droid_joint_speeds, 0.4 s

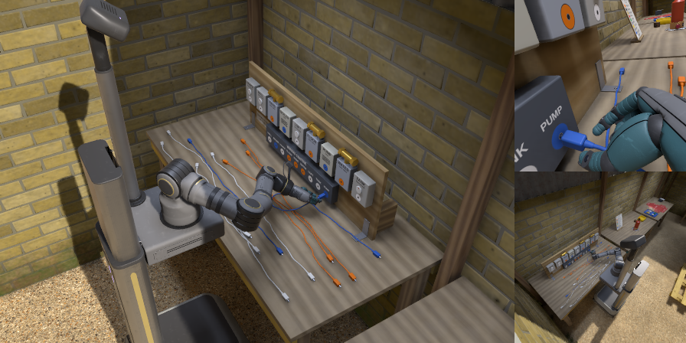R joints 61 101 69 112 10 -89 -7, 569 -85 58, 82 1 -57, 1 -100 0, 12, tips 11 23 104, 13 58 106, 6 36 60. Torso joints 583. Base. Camera -296 -1196 1318, 37 68 -63, 87 -49 -1

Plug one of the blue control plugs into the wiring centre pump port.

[0.01, 0.00, -0.02, 0.01, -0.01, 0.00, 0.01, 0.96, 0.002, 0.014, 0.001, 0.000, -0.016, 0.001, 0.000, 0.003, 0.003, 0.001, 0.000, 0.000, 0.000]
